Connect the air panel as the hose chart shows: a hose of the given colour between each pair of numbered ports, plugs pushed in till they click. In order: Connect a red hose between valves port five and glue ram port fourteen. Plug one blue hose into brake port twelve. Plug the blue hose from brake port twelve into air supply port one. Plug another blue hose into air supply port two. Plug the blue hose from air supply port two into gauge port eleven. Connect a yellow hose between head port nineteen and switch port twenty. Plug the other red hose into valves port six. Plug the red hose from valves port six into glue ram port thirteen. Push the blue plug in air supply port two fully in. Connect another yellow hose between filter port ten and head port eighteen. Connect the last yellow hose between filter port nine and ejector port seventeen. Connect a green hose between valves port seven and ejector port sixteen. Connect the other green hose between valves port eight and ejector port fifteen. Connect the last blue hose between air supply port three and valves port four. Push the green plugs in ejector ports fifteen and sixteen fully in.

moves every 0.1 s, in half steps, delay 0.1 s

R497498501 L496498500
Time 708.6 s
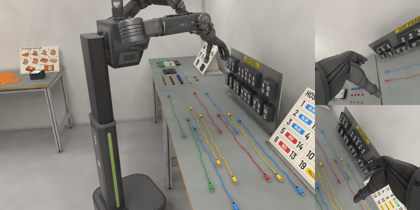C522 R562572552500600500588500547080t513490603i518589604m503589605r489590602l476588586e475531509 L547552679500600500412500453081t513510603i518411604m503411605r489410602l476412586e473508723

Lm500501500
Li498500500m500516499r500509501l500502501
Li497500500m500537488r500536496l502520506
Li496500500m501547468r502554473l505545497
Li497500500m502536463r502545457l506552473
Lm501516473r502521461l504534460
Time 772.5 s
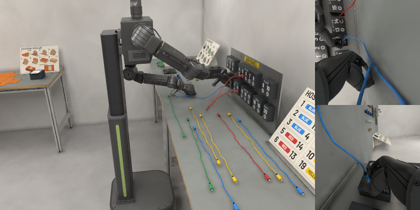C522 R613648682565575514486494599002t517527591i515548592m506538553r492536547l481535542e541594601 L555670704535568564409507542003t515474591i515453592m505463554r491464548l481465544e448622698

L500500500
hold
hold
hold
Lt500496498i501503498r500501501
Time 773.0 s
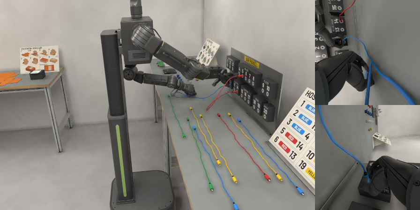C522 R613648682565575514486494599002t517527591i515548592m506538553r492536547l481535542e541594601 L555670704535568564409507542004t515474591i515453592m505463554r491464548l481465544e448622699

Lt500498499i500502499r500501500
Lt500501500i500499500r500499500
Lr500499499
Lt500502500i500498500
Lt500503500i499498500
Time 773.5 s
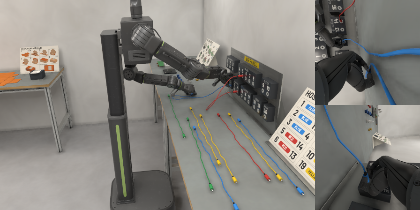C522 R613648682565575514486494599002t517527591i515548592m506538553r492536547l481535542e541594601 L555670704535568564410507542005t515475591i515451592m505462554r491464548l481465544e448622699

Lt500505501i499495500r500500501
Lt499506500i499492499m500501504l500501503
Lt499503499m500500505r500502503
Lt500499499m500500505r500501503l501502504
Lm500500504r500503504l501501503
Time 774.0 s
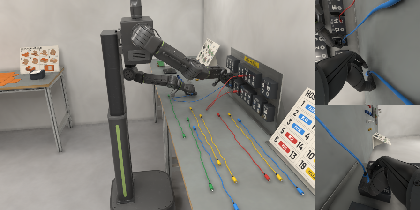C522 R613648682565575514486494599002t517527591i515548592m506538553r492536547l481535542e541594601 L555670704535568564409507542014t514481591i514445592m506463556r491464549l481466545e448622699

Lt500498500
Rt501521486 Lm500500502r500501503
L501494498l500500501
L501486498l500500501e501500518
L501470498r500500501e502498533
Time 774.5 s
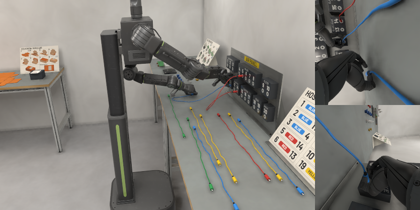C522 R613648682565575514486494599002t517527591i515548592m506538553r492536547l481535542e541594601 L555670704535568564409507542013t514479590i514442591m505463562r491467554l482467549e448622699

L498456499e501496539
L498448499e499494534
L498448499e498496525
L498460499e500498515
L498472499e501498509
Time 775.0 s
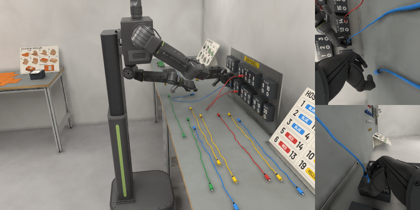C522 R613648682565575514486494599002t517527591i515548592m506538553r492536547l481535542e541594601 L555662704535568564410507542013t514479590i514442591m505463562r491467555l482467550e448621704

Le500500504
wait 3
Rt501514493i503486491
Rt500502499i500497499
Rt500499500i500501500
Rt500498500i500502500
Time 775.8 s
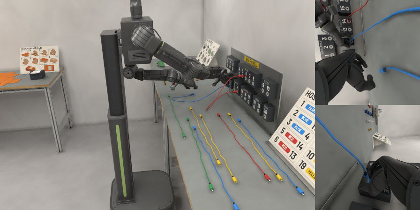C522 R613648682565575514486494599003t518527591i515548592m506538553r492536547l481535542e541594601 L555659704535568564409507542013t514479590i514442591m505463562r491467555l482467550e448621706

Rt500498500i500502500
Rt500497500i500502500
Rt499494500i499508499m500499503r500499502l500499502 L499498497
Rt498496500i499510499m500500505r500498503l500499503
Rt497498500i499506499m500500505r500498506
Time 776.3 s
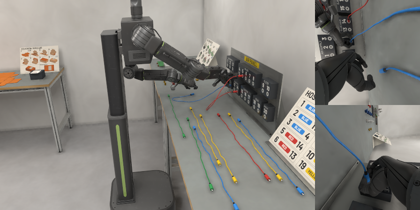C522 R613648681565575514486494599011t517522591i515554592m506537555r492536548l481535543e541594601 L556659704535568564409507542013t514479590i514442591m505463562r491467555l482467550e448621706

Ri500501500m500500505r500500504l501499504
R494496498m500500504r500500502
R489488495m500500504r500500502
R477478493l500500501
R459462485500502500500l500500501
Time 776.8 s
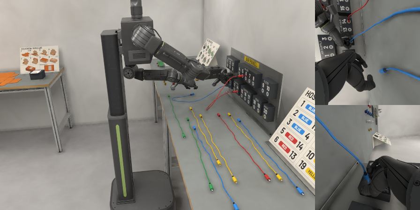C522 R613648681565575514486494599013t515521591i514557592m506537562r492534553l482534548e541595600 L556659704535568564409507542013t514479590i514442591m505463562r491467555l482467550e448621706

R440446473500504500500r500500502l500500501
R420432459500508500500
R410426446501512498500l501499501
R405430431501516498500
R406442418499520497500
